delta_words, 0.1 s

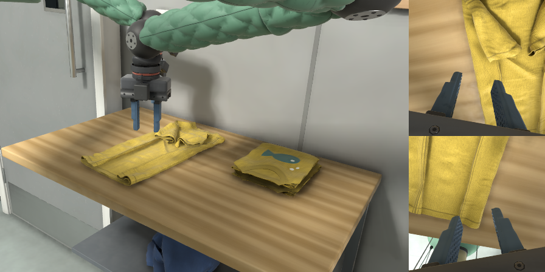R -126 332 883, 0 100 0, 99 0 -14, 40. L -145 329 1123, 0 100 0, 50 0 -86, 40. Base. Camera 1283, 2 37 93, 100 -5 0

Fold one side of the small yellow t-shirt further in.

R left 40 down 7 away 1 cw 8 L right 5 down 6 near 6 ccw 8 B500500500
